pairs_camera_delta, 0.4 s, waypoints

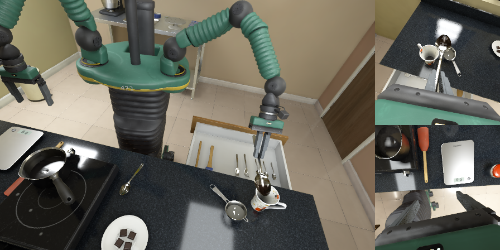R -627 -100 770, -11 72 69, -99 -11 -4, 110. L 276 115 727, -15 97 21, -99 -15 1, 12. Base. Camera 881, 11 -72 -69

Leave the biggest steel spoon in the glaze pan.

R: position x=+0 y=+0 z=+0 rotation rx=+0.0 ry=+0.0 rz=+0.0 | L: position x=-8 y=-5 z=-9 rotation rx=-0.4 ry=+0.4 rz=+0.9 grip=-12 | base forward=+0 left=+0 turn_left=+0.0
